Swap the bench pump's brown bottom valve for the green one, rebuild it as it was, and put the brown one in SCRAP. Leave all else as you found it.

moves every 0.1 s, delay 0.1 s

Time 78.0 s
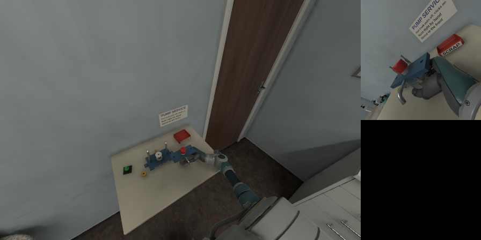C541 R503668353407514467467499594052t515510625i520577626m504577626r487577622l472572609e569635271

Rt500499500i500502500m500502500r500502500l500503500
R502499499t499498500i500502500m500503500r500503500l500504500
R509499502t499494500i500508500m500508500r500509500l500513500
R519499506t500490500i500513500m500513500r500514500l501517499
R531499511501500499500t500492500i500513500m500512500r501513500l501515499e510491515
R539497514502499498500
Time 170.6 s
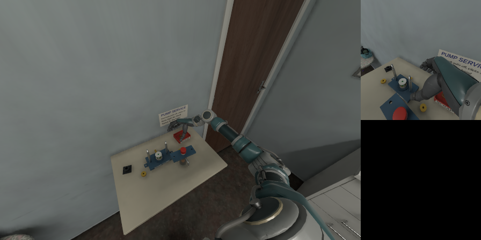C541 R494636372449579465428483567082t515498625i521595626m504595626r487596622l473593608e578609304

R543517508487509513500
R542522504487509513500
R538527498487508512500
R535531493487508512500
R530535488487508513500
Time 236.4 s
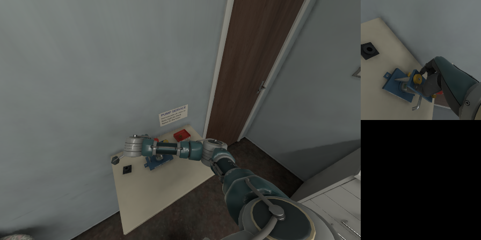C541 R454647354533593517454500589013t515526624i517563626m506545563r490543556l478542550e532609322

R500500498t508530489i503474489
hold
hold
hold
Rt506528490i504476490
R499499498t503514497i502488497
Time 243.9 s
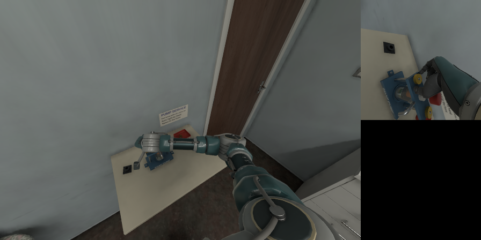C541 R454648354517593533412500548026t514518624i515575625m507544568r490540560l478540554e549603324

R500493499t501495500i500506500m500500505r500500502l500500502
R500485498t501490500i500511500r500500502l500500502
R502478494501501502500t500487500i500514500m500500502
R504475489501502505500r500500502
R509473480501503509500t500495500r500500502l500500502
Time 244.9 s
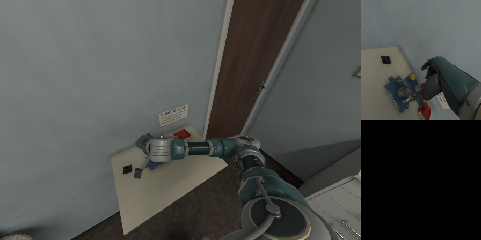C541 R460629339499594535419478555047t515504624i515590625m507544574r490540566l478540559e560602321

R503496491500501502500
hold
hold
hold
hold
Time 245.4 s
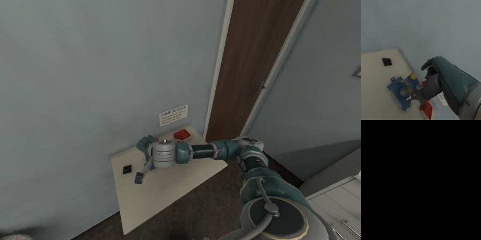C541 R461628336496594535421476556047t515504624i515590625m507544574r490540566l478540559e563602320

R499499498
hold
hold
hold
hold
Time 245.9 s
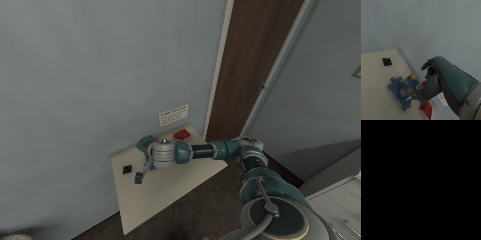C541 R461628335496594535421476556047t515504624i515590625m507544574r490540566l478540559e563602320

done
